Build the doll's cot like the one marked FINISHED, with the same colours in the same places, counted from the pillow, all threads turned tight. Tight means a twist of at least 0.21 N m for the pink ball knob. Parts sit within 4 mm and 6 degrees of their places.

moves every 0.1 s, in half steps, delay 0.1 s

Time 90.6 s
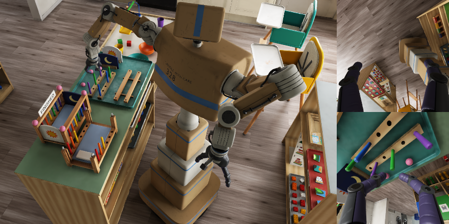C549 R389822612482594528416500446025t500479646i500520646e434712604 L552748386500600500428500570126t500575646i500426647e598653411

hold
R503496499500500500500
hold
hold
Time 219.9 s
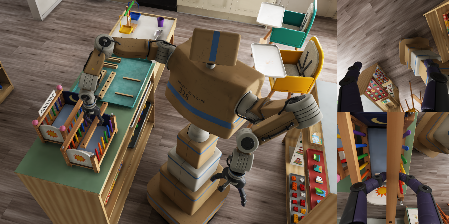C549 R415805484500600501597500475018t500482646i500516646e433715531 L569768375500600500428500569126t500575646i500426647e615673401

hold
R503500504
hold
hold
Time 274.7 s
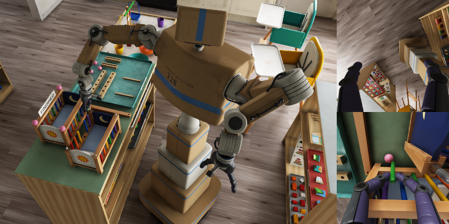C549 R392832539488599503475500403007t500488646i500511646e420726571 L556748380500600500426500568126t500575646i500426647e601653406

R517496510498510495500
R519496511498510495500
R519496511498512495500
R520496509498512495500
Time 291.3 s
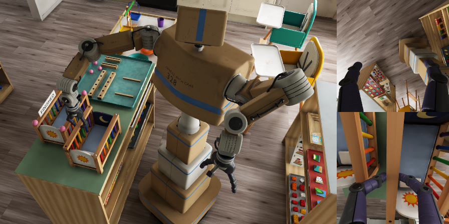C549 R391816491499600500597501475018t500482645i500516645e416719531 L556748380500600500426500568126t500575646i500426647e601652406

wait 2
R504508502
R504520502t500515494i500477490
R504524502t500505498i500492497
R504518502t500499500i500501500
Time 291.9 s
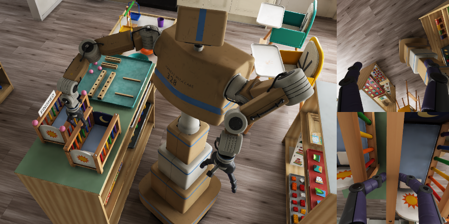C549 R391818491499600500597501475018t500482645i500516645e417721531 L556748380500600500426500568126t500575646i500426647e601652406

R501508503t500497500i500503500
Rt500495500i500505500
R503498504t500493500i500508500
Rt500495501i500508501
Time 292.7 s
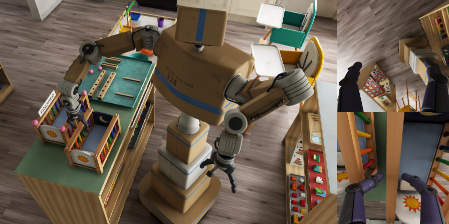C549 R390819491499600500597501475036t500473646i500526646e417721530 L556748380500600500426500568126t500575646i500426647e601652406

R509436524500492500500
R518448555500476500500
R526466585501464498500e494468588
R530482605501456498500
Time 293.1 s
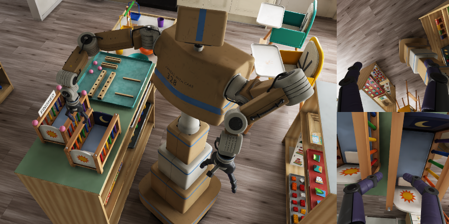C549 R392808496499600499598501482042t500471646i500529646e414714540 L556748379500600500426500568126t500575646i500426647e601652406

R530488609501454498500
R531496608501454498500
R531502608501454498500
R532518606503454499500
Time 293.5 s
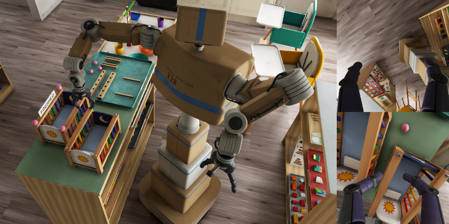C549 R398806518500600499599501514042t500470646i500529646e416711562 L556748380500600500426500568126t500575646i500426647e601652406

R531534599503458499500
R527558588500464500500
R522576575500470500500
R516590554500476500500
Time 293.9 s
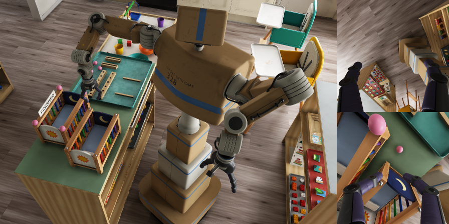C549 R403813538500600500590500543042t500470646i500529646e422713579 L556748380500600500426500568126t500575646i500426647e601652406

R512598539500482500500
R509600524499490502500
R506596516499494502500
R506574507
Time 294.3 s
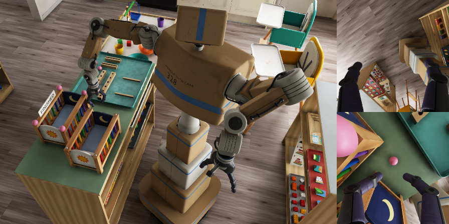C549 R405833547501600500584499554042t500470646i500529646e421719577 L556748380500600500426500568126t500575646i500426647e601652406

R505546503
R504520502
hold
hold
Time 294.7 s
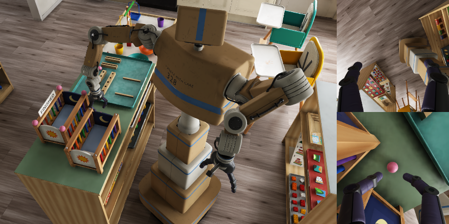C549 R406845548500600500583500556042t500470646i500529646e420726571 L556748380500600500426500568126t500575646i500426647e601652406

hold
hold
R501496498
hold
R502496496
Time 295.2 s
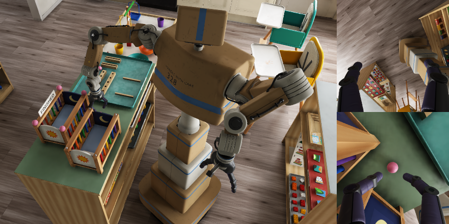C549 R406845548500600500583500555042t500470646i500529646e420726571 L556748380500600500426500568126t500575646i500426647e601652406

hold
hold
R502496501
R502498501i500499500
R501512503t500504499i500494499
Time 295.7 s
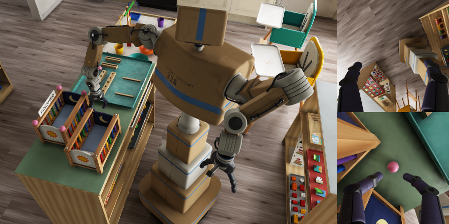C549 R406845547500600500583500555042t500470646i500529646e420726571 L556748380500600500426500568126t500575646i500426647e601652406

R501530503t500500501i500499500
R501546503t500505499i500493498
R502550501t500500501i500502501
R504538502
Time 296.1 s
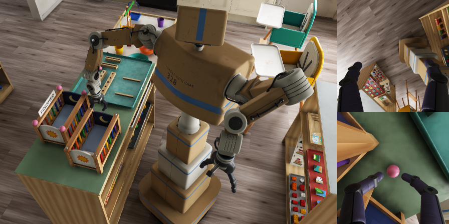C549 R405852548500600500583500555035t500473646i500525645e420730568 L556748380500600500426500568126t500575646i500426647e601652406

R502522501t500504500i500497501
R502508501t500505500
R503502499t500505500
Rt500505500i500495500
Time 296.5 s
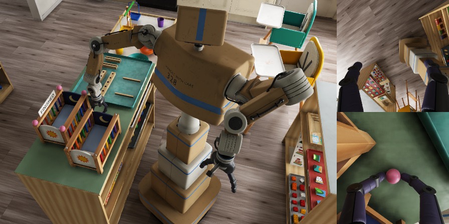C549 R405857548500600500583500555030t500477646i500523647e421735564 L556748380500600500426500568126t500575646i500426647e601652406

Rt500503499i500496499
Rt500508497i500487496
Rt500514494i500478491
Rt500516494i500476490
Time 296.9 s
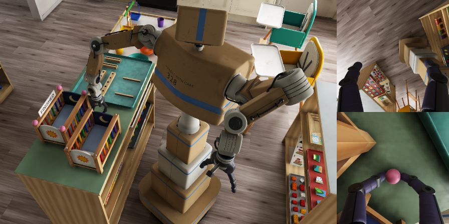C549 R405857548500600500583500555027t500479646i500522646e421735564 L556748380500600500426500568126t500575646i500426647e601652406

Rt500516494i500476490
R502494501
R502482501
R502464501
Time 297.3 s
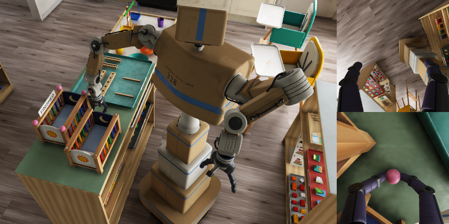C549 R405857548500600500583500555025t500479645i500521646e421735564 L556748380500600500426500568126t500575646i500426647e601652406

R503436499
R502412501
R502396501
R504388502
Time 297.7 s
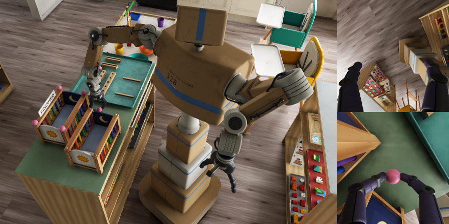C549 R405843548500600499583501555025t500479645i500521646e421727571 L556748380501600500426500568126t500575646i500426647e601652406

R504386502
R502386501
R502390501
R502398501
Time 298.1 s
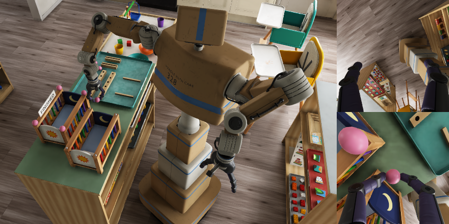C549 R405821548499600499583501555025t500479645i500521646e424715584 L556748380501600500426500568126t500575646i500426647e601652406

R502418501503500499500
R502444501
R504472500
R504488500
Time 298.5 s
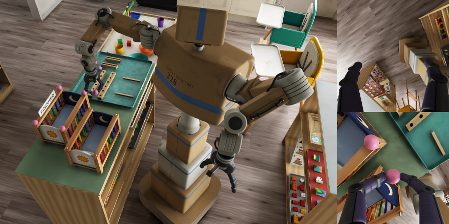C549 R405806548499600500583501556025t500479645i500521646e428712589 L556748380500600500426500568126t500575646i500426647e601652406

R502496501
hold
hold
hold
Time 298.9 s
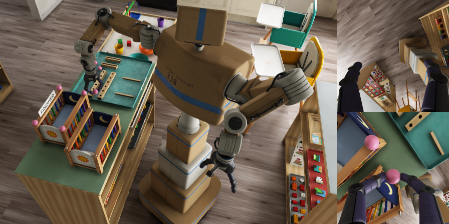C549 R405806548500600500583500555025t500479645i500521646e428712589 L556748380500600500426500568126t500575646i500426647e601652406

hold
R504498500
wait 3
B502499504
B506498514
B513496530
R501498498 B520495545
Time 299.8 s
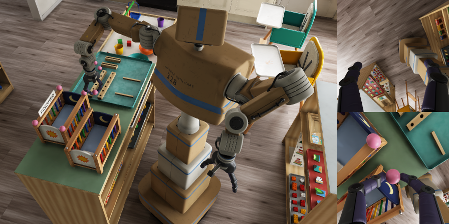C549 R404806545500600500582500557025t500479645i500521646e425712587 L557748380500600500425500566126t500575646i500426647e601652407

B527493558
B531492568
B534491574
B534491574
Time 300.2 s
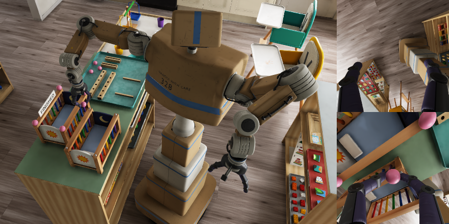C549 R390806518500600500573500569025t500479645i500521646e405712562 L567748378500600500416500554126t500575646i500426647e607653411

B533492572
B530493567
B526494557
B519494542
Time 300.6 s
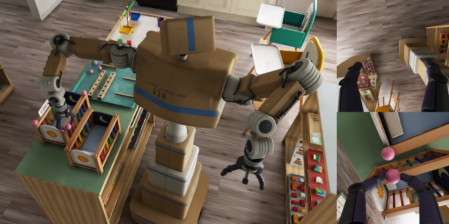C549 R379806478500600500557500582025t500479645i500521646e385712525 L581748377500600500407500536126t500575646i500426647e613652418

B512496527
hold
hold
hold
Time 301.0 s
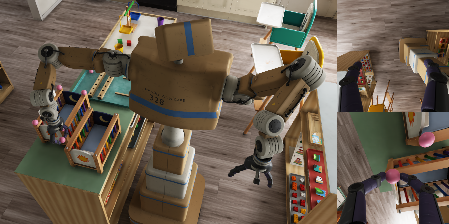C549 R377806461500600500550500587025t500479645i500521646e379711509 L586748378500600500404500528126t500575646i500426647e616652422

hold
hold
R504496495500482500500
R507494494500462500500
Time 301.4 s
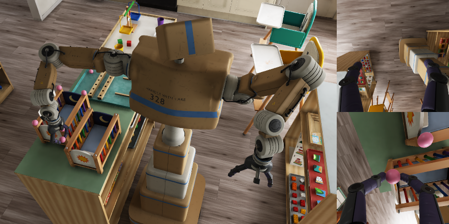C549 R377806462500600500550500587025t500479645i500521646e379712509 L587748378500600500404500528126t500575646i500426647e615652422

R510490494500440500500
R511488490500422500500 L505498504
R511486485500412500500
R511488485500408500500
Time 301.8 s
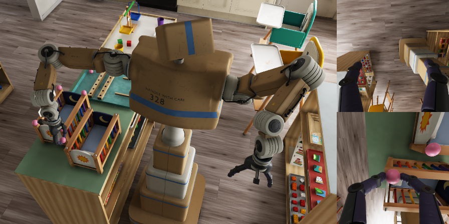C549 R378805460500600500513500599025t500479645i500521646e378712507 L587748378500600500404500528126t500575646i500426647e615652422

R512488484500406500500
R513488486500408500500
R513488486500412500500
R510488487500418500500
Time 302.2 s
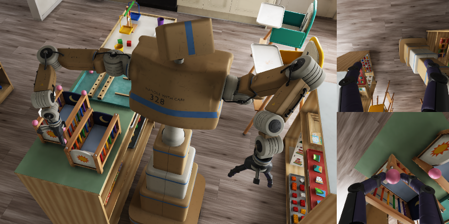C549 R380803457500600500450500586025t500479645i500521646e378712504 L587748378500600500404500528126t500575646i500426647e615652422

R509490491501436498500
R507492494501458498500
R505494498500482500500
hold
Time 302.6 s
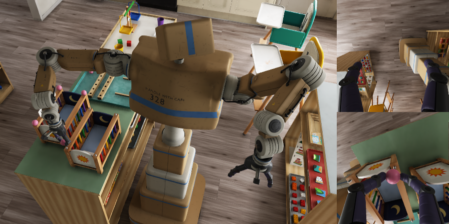C549 R382802454500600501417500555025t500479645i500521646e378712502 L587748378500600500404500528126t500575646i500426647e615652422

hold
R501498503498500499500
hold
R502496501500500500500
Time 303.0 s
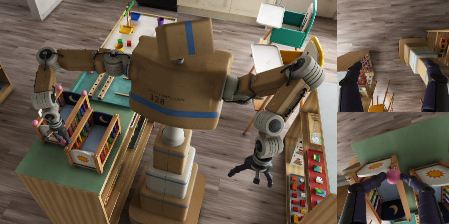C549 R382802454500600500415500553025t500479645i500521646e378712502 L587748378500600500404500528126t500575646i500426647e615652422

hold
hold
R500518509
R498538514
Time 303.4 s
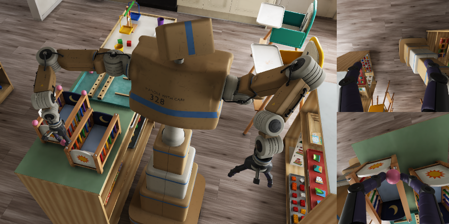C549 R382801454500600500415500553025t500479645i500521646e378712502 L587748378500600500404500528126t500575646i500426647e615652422

R498548514
R498546508
R500534504
R503518504
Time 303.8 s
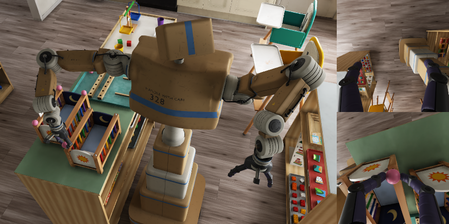C549 R381811456501600501415500553025t500479645i500521646e378714501 L587748378500600500404500528126t500575646i500426647e615652422

hold
hold
hold
R502498501
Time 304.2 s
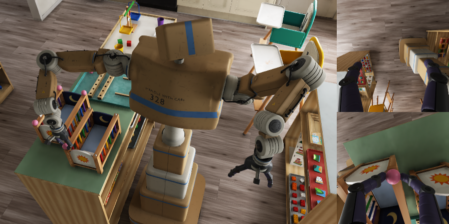C549 R381813456500600501415500553025t500479645i500521646e378714501 L587748378500600500404500528126t500575646i500426647e615652422

R502494501
hold
hold
R503496504t500516494i500477492
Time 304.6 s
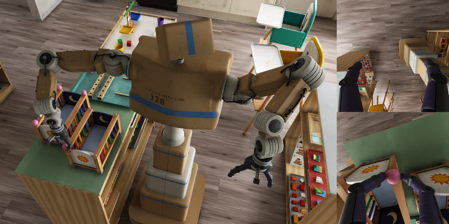C549 R381813456501600501415500553025t500479645i500521646e378714501 L587748378500600500404500528126t500575646i500426647e615652422

hold
hold
hold
R503494504
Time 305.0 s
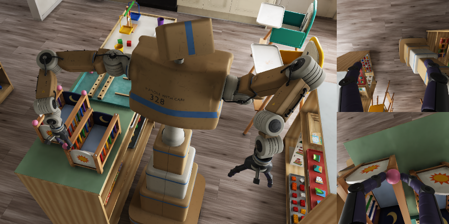C549 R381813456500600500415500553025t500479645i500521646e378714501 L587748378500600500404500528126t500575646i500426647e615652422

hold
hold
hold
R504500502
R504502502
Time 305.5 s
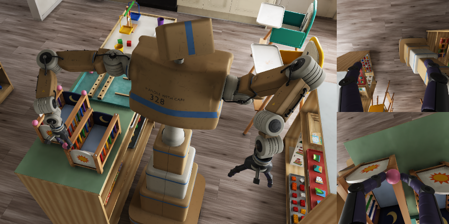C549 R381812456500600500415500553025t500479645i500521646e378714502 L587748378500600500404500528126t500575646i500426647e615652422

R502502501
R502500501
hold
hold
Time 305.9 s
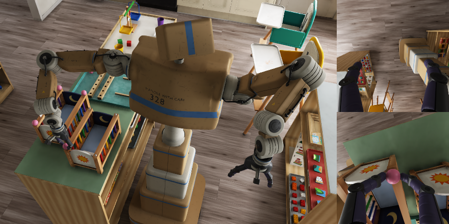C549 R381813456501600501415500553025t500479645i500521646e378714501 L587748378500600500404500528126t500575646i500426647e615652422

hold
R502500501
R502504501
R501506503499512502500
R501502503499536502500
R501500503500568500500e498496495
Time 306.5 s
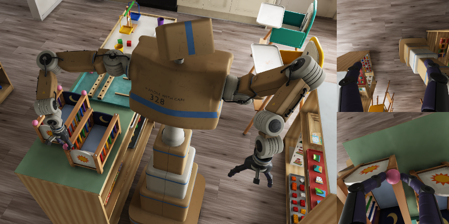C549 R381814456500600500417500555025t500479645i500521646e378715501 L587748378500600500404500528126t500575646i500426647e615652422

R502500501500596500500
R502500501500616500500
R504500502500624500500
R504498502500626500500
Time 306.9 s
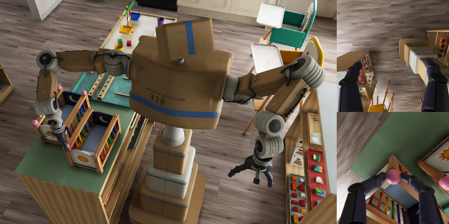C549 R381814456500600500463500593025t500480645i500521646e378714501 L587748378500600500404500528126t500575646i500426647e615652422

R504500502500626500500
R504500502500626500500
R504500500500626500500
R504500500499624502500
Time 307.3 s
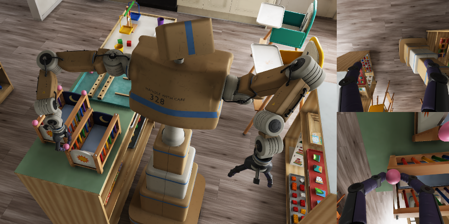C549 R381814457500600500548500588025t500479645i500521646e378715501 L587748378500600500404500528126t500575646i500426647e615652422

R503500499499624502500
R503498499498624499500e498498495
R503500499498626499500
R503500499498624499500
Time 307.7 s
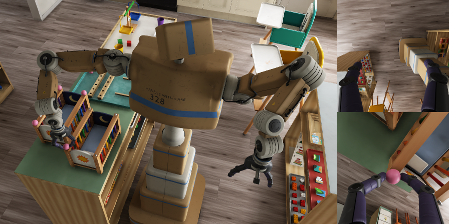C549 R381814457500600500598500519025t500479645i500521646e378715501 L587748378500600500404500528126t500575646i500426647e615652422

R503500499500624500500
R503498499500624500500
R501500498500622500500
R501500498497624501500
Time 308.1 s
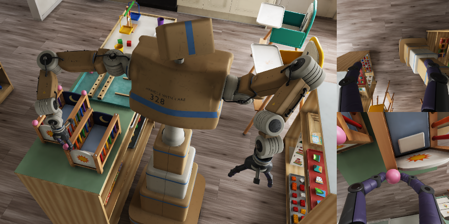C549 R381814457500600500578501437025t500479645i500521646e378715501 L587748378500600500404500528126t500575646i500426647e615653422

R501498498499626502500
R501500498500626500500
R501500498498626499500
R500500500497624501500e499498497
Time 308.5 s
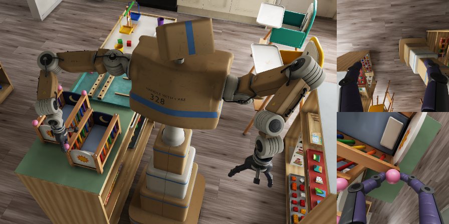C549 R381815457499600501503501400025t500479645i500520646e378716501 L587748378500600500404500528126t500575646i500426647e615653422

R500500500499626502500
R500498500500616500500
R500500500500596500500
R499500502498568499500t500509497i500487496
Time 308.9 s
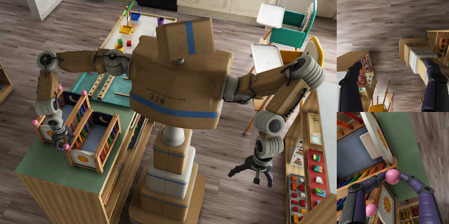C549 R381815456500600501427500432025t500479645i500520646e378716501 L587748378500600500404500528126t500575646i500426647e615652422

R501498503497542501500t500501500i500499500
R502498501499520502500t500498500i500502500
Rt500496500i500504500
R502500501500502500500
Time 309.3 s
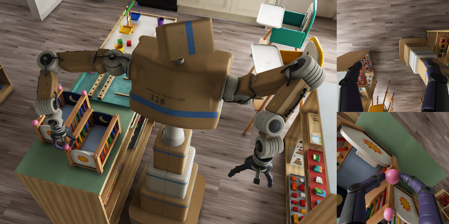C549 R381815456500600500408500460028t500477646i500522647e378716501 L587748378500600500404500528126t500575646i500426647e615652422

R501498503
Ri500502500
R501496503500478500500
R504494502500432500500
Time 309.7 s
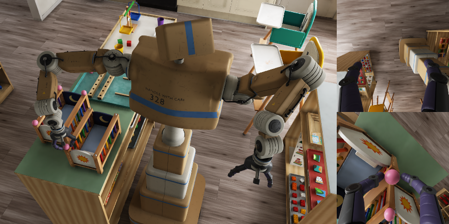C549 R381815456500600500408500461034t500474646i500524647e378716501 L587748378500600500404500528126t500575646i500426647e615652422

R504494502500392500500i500501500
R504494502500376500500
R504494502500372500500
R504494502500372500500
